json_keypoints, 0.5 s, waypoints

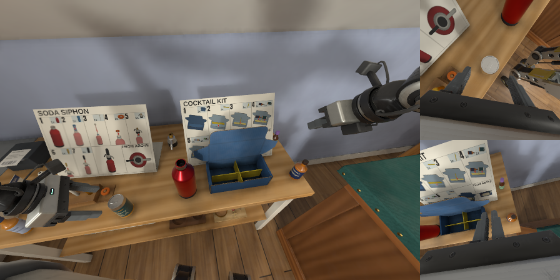R 463 -256 309, 55 16 -82, 27 -96 -1, 8. L 239 367 144, 32 -38 -87, -77 -64 0, 76. Base. Camera 120 9 567, 69 8 -72, 11 -99 0
{"right": {"points": [396.5, -275.1, 407.1, 459.2, -242.8, 309.0, 466.6, -269.5, 308.9]}, "left": {"points": [200.7, 412.8, 248.3, 201.9, 336.1, 144.1, 276.1, 397.6, 144.3]}, "base": [0.0, 0.0, 0.000]}

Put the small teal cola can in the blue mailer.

{"right": {"points": [396.6, -274.7, 407.2, 459.1, -241.9, 309.1, 466.8, -269.8, 309.0]}, "left": {"points": [250.8, 434.8, 248.2, 211.3, 368.5, 144.5, 306.7, 381.8, 144.4]}}
